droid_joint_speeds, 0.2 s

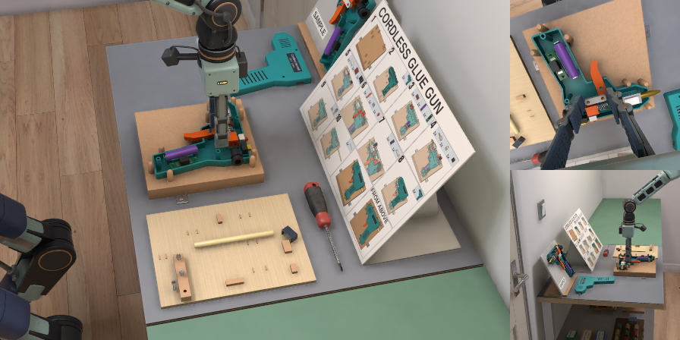R joints 27 33 32 100 -21 53 15, 530 -24 890, 1 0 -100, 2 100 0, 44. Torso joints 293. Base. Camera 338 -1027 1880, 17 66 -73, 97 -23 3

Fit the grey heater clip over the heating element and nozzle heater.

[0.02, -0.07, 0.03, -0.04, 0.05, 0.10, -0.04, 0.68, 0.000, 0.000, 0.000, 0.00]
